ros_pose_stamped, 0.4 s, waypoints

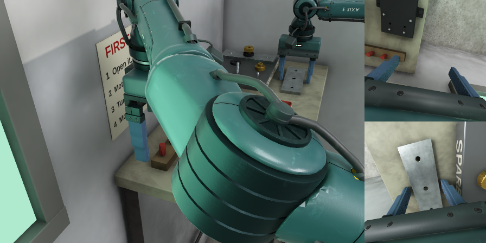R 385 -505 865, 0 0 -100, 100 6 0, 68. L 521 82 1000, 0 0 -100, 0 100 0, 110. Base. Camera 284 493 1317, 37 -76 -53, -91 -41 -3
right_pose: {position: {x: 0.3852, y: -0.5054, z: 0.8649}, orientation: {x: -0.686, y: -0.728, z: 0.001, w: 0.002}}
right_gripper: {position: 0.0677}
left_pose: {position: {x: 0.5209, y: 0.0818, z: 1.0000}, orientation: {x: 0.000, y: 1.000, z: 0.000, w: 0.000}}
left_gripper: {position: 0.1100}
base: {forward: 0.0000, left: 0.0000, turn_left: 0.000}

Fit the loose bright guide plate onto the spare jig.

right_pose: {position: {x: 0.3851, y: -0.5054, z: 0.8641}, orientation: {x: -0.686, y: -0.728, z: 0.000, w: 0.001}}
right_gripper: {position: 0.0277}
left_pose: {position: {x: 0.5209, y: 0.0819, z: 0.9999}, orientation: {x: 0.000, y: 1.000, z: 0.000, w: 0.000}}
base: {forward: -0.0002, left: -0.0001, turn_left: 0.000}
